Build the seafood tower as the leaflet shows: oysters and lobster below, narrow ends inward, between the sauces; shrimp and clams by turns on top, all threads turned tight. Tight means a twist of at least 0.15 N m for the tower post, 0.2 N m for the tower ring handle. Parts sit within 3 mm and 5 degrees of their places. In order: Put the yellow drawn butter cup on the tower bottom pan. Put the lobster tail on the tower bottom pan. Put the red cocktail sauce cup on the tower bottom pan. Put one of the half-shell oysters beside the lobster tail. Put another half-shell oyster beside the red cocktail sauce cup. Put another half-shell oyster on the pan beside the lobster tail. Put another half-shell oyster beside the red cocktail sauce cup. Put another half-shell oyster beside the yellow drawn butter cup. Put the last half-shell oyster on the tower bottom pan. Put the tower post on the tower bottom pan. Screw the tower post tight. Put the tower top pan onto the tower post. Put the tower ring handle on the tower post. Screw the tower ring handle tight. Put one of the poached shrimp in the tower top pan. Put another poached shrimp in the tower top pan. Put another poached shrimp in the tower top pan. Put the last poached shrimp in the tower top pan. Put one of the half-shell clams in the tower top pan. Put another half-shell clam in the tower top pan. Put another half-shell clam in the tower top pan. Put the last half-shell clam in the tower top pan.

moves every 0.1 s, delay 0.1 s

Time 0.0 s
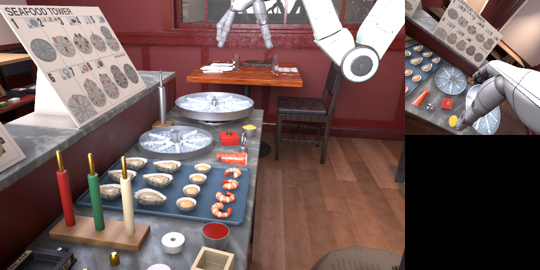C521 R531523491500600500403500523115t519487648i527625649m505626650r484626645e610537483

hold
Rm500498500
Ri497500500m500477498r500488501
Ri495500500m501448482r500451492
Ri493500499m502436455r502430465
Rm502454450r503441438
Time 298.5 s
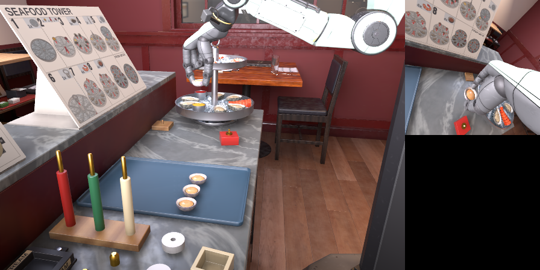C521 R497547487502600497428503569020t519529649i520583650m508554576r487552567e603514457

R496476557500490499500
R496479558499490499500
R496481558499490498500
R496484558500489498500
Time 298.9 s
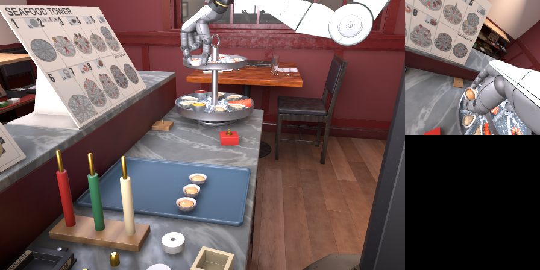C521 R495537513505600496418506557020t519529649i520583650m508554576r487552567e595510469

R495488558500489499500
R496493554499491499500
R497500544500493499500
R498507530500495500500
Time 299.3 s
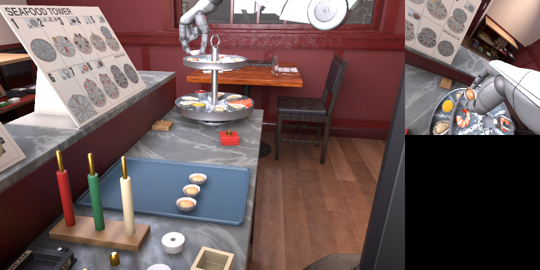C521 R493532537508600496411509544020t519529649i520583650m508554576r487552567e587502484

R499510515500496500500
R500509505
hold
hold
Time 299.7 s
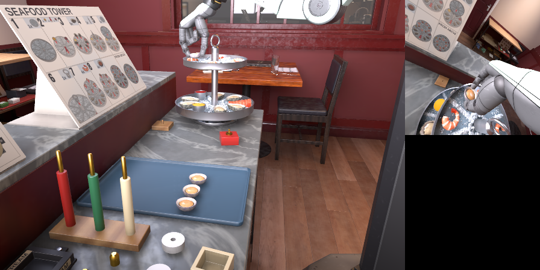C521 R493536544509600496409510539020t519529649i520583650m508554576r487552567e585498490

hold
hold
hold
R500503499
R500506499
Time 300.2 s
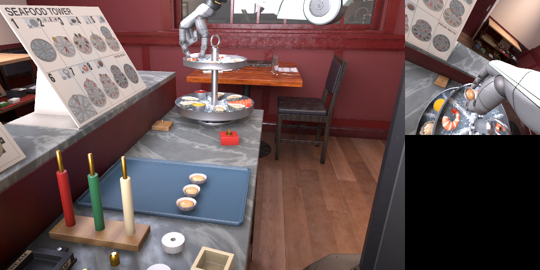C521 R493536544508600496409509539020t519529649i520583650m508554576r487552567e585498490

R501508499
R500509499500499500500
R500508499
R500505500t501507499i501494499
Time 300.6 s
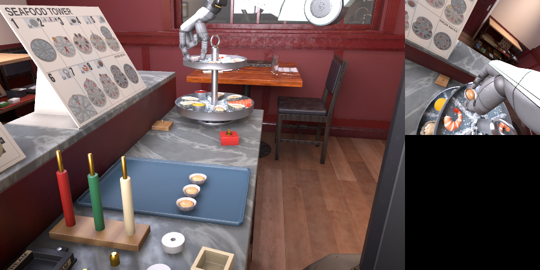C521 R493540543509600496408509539020t519529649i520583650m508554576r487552567e586499489

R501502500t500502500i500498500
R502501499t500499500i500501500
R502501499
Rt500501500i500499500
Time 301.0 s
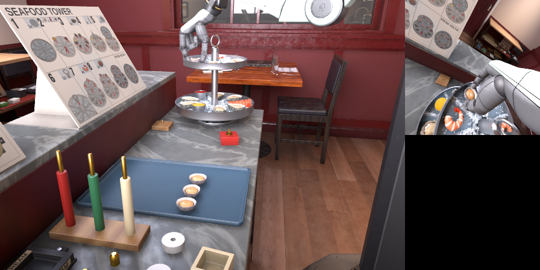C521 R493541543509600496408509539021t519529649i520584650m508554576r487552567e586499489

Rt500499500
R499501500t500498500i500501500
R498500501t500493500i500505499m500500501r500500501
R499498501t500492500i500506499m500499506r500498506
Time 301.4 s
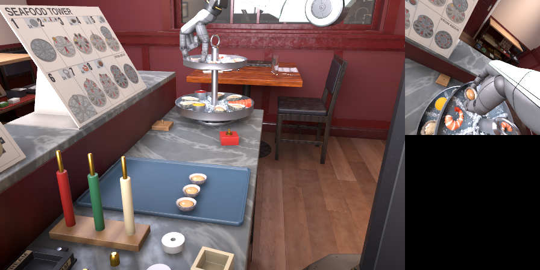C521 R493541543509600496408509539022t519528649i520585650m508554576r487552567e586499489

R500494500i500505500m500500507r500497508
R500492499t501499500i500505501m500500507r500497508
R500494499m500500507r500499506
R499497500t500502500m500499506r500500504
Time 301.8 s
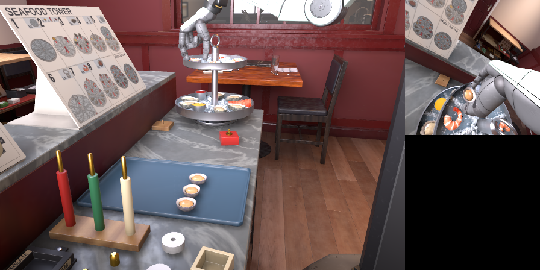C521 R493539543509600496408509539032t519521649i520590650m508553583r487549575e586499489

Ri500498500
hold
Ri500498500r500500501
R500494499
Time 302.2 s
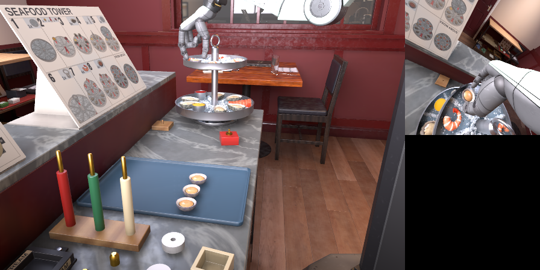C521 R493538543508600496408509539030t519523649i520590650m508552589r487549579e586499489

R500488497500499500500
R499487489500497500500
R498489478500496501500
R497496463501494501500
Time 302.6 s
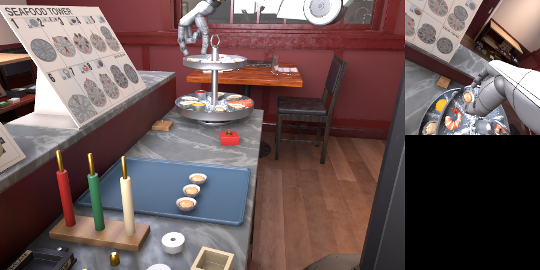C521 R493534540508600497407509536029t519523649i520590650m508552589r487549580e585499489

R495504451501492501500
R494511444500491501500
R494515442500491501500
R494519442500490501500
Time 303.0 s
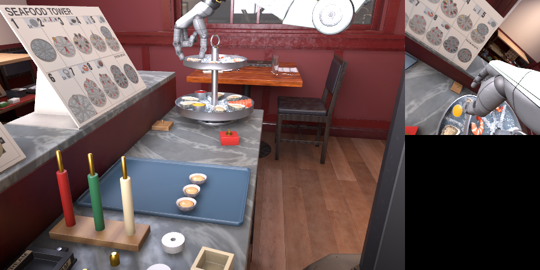C521 R490536518506600499403507525029t519523649i520590650m508552589r487549580e588504479

R494521443499490502500
R494522444499490502500
R494523443500490501500
R494523443500491501500
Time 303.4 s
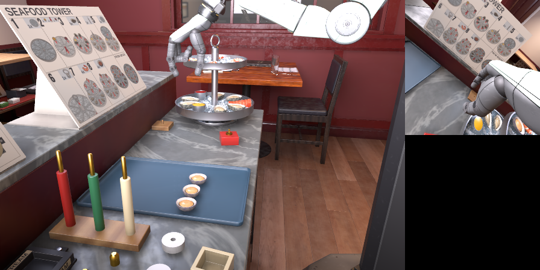C521 R487545493504600500401504510029t519523649i520590650m508552589r487549580e593509469

R494524444499491502500
R495525445499490502500
R495524446499490502500
R495525445499491502500
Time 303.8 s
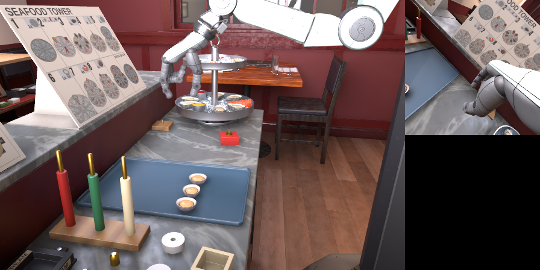C521 R485556468503600501400503495029t519523649i520590650m508552589r487549580e596512460

R494526445499491502500
R494526445499490502500
R494526446499490502500
R494526446499490502500
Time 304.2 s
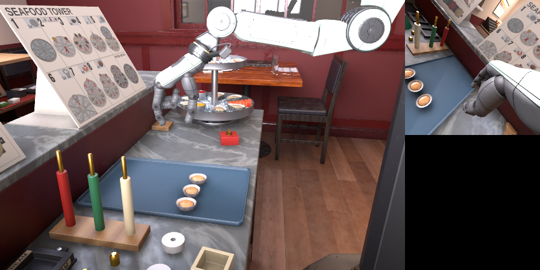C521 R482568444501600500402501480029t519523649i520590650m508552589r487549580e597512454

R494526447499491502500
R494525451499492502500
R495522457499492502500
R496515469499494502500
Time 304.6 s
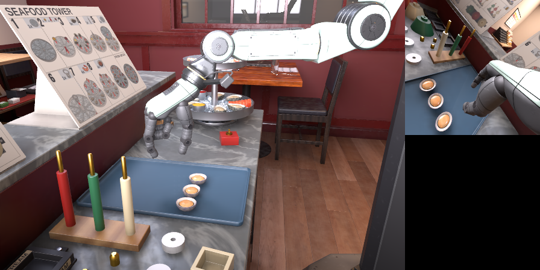C521 R479579421499600500406499467029t519523649i520590650m508552589r487549580e592510448

R497509481499497501500
R499504492499498501500
hold
hold
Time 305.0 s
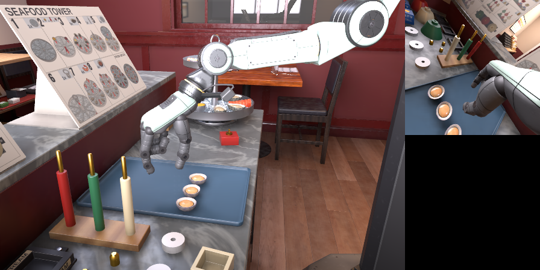C521 R479583414497600499407497462029t519523649i520590650m508552589r487549580e589508444

hold
hold
R504502499
R510505498500501500500
R518508496
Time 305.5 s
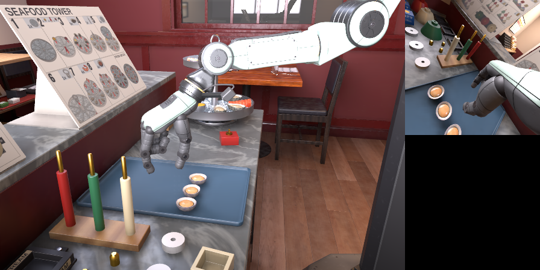C521 R479583414497600499407497462029t519523649i520590650m508552589r487549580e590509445

R523510494
R525510494
R523510495
R517512496
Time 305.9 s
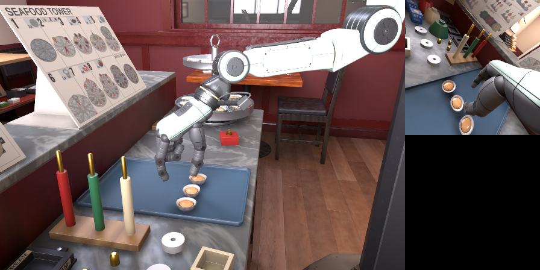C521 R488587411497600499407497463029t519523649i520590650m508552589r487549580e599513445

R510515497
R505515499500501499500
R502513500
R500508500
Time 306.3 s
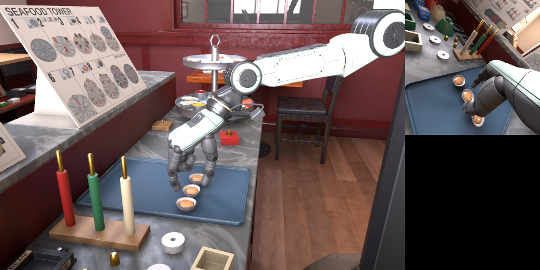C521 R494593410497600499407497464029t519523649i520590650m508552589r487549580e602514445

R500505500
hold
hold
Rt500502500i500497500
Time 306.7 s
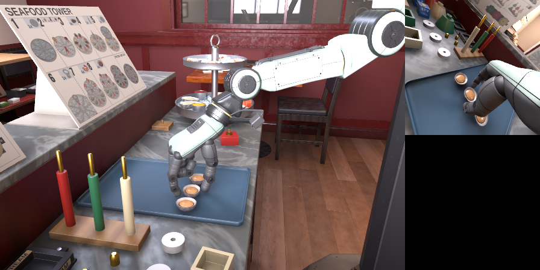C521 R494596410498600499407497464029t519523649i520590650m508552589r487549580e602514445

Rt500505500i500494500
Rt500505500
Rt500505500i500494500
Rt500505500i500494500
Rt500501499i500497499
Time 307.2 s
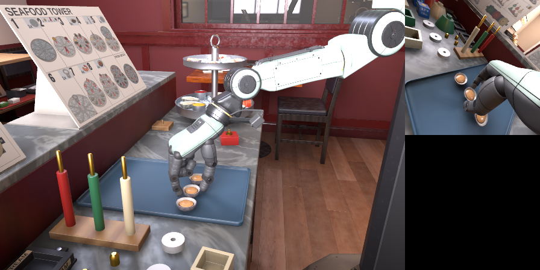C521 R494596410498600499407497464022t519527649i520584651m508552589r487549580e602514445

Rt500505499i500494499m500500499r500500499
Rt501508498i501492498m500500496r500500496
hold
Rt501509498i501492498m500500496r500500496
Rm500500496r500500497
Rt500508499m500500496r500500497
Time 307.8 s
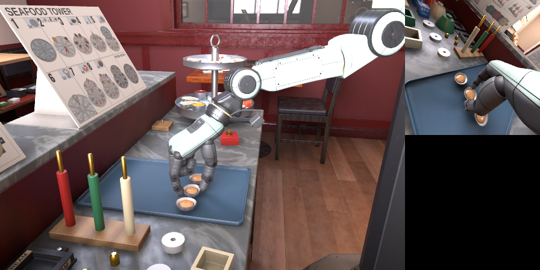C521 R494596410498600499407497464020t520528648i520582650m508552585r487549575e602514445

Rm500500496r500500497
R500499500m500500496r500501497
R500493500
R501486502m500501497r500501497
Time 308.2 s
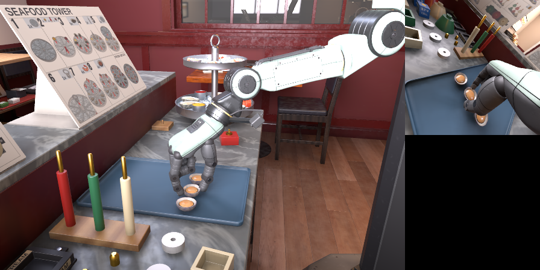C521 R494596410498600499407497464020t519528649i520582650m508553580r487549572e602514445

R506478511500502501500
R512472521500505501500
R517468531499506501500m500501499r499501498
R521466540499507500500
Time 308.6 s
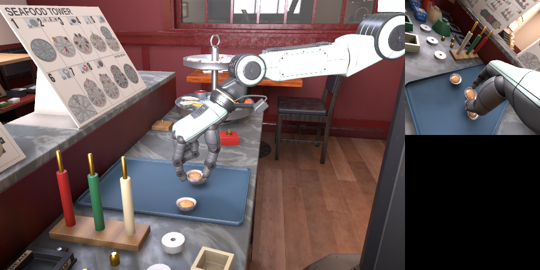C521 R496587415496600499406496467019t519529649i520581650m508554577r487550569e609516447

R523465545500508500500
R523465548500508501500
R523467550500508501500
R522468551500508500500
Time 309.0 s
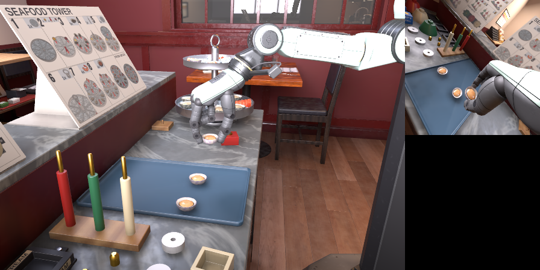C521 R506571434494600498403494478019t519529649i520581650m508554576r486551567e623519452

R521468552501508500500
R519469553501508500500
R518470553501508500500
R517470554501508500500
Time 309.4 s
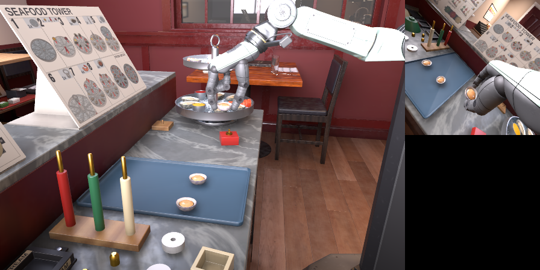C521 R515557456493600499401492490019t519529649i520581650m508554576r486551567e632520453

R516471555500509501500
R515472557500509501500
R514473557501508500500
R512474558501508500500
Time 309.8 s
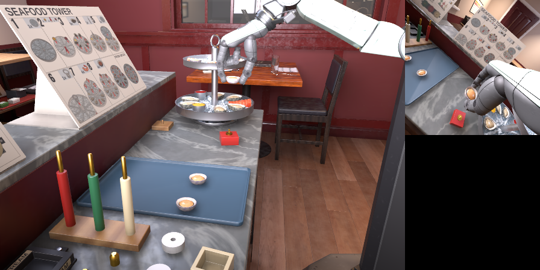C521 R522544480490600499401490503019t519529649i520581650m508554576r486551567e633520454

R510474559501508500500
R510475559501508500500
R508477560501509501500
R506479562501509501500
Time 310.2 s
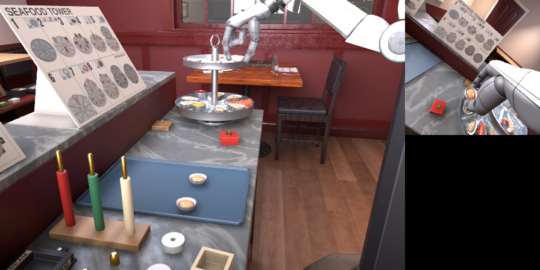C521 R527533505489599501402489514019t519529649i520581650m508554576r486551567e625519461

R505481562501508501500
R504483562501508501500
R502488562501508501500
R500493563502508501500
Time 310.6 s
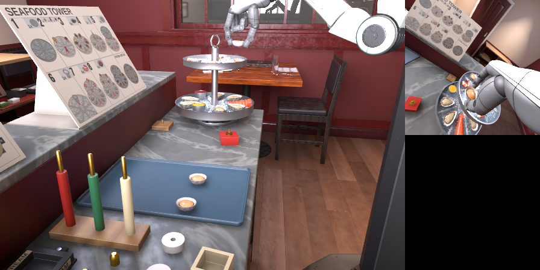C521 R530525533487599502404487527019t519529649i520581650m508554576r486551567e617516474

R499501558502508501500
R499509551501508501500
R499518539501507501500
R498525526501505500500
